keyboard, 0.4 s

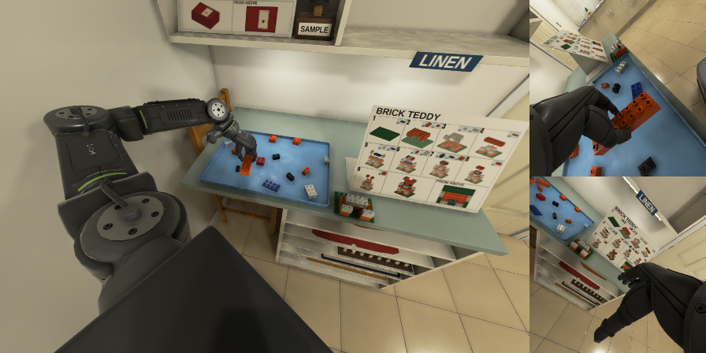R 380 245 -23, 0 100 0, 34 0 94, 81, tips 13 -10 103, 18 89 104, 3 90 105, -11 90 102, -24 88 86. L -64 451 480, -1 100 0, -99 -1 11, 15, tips 13 -20 104, 12 -58 105, 6 -37 56, -8 -33 51, -18 -33 46. Base. Head 43 49. Camera 541, 0 75 66, 100 0 0

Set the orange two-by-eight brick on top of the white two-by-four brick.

L> d101 r6 s41 q22 j1 x14 middle 0 0 -2 ring 0 -1 -2 little 0 0 -1
